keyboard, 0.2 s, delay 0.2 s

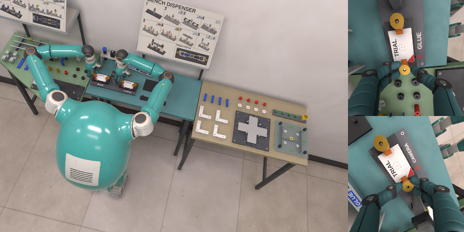R -132 1601 1123, -3 100 -5, -62 -6 -78, 17, tips 0 -16 145, 12 16 146, -12 20 146. L -315 1599 1155, 3 100 5, -38 6 -92, 20, tips 0 19 145, 12 -18 146, -12 -19 147. Base. Camera 2462, 12 87 48, 99 -13 0

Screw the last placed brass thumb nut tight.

R> a2 w1 q23 z3 L> d1 q20 z3
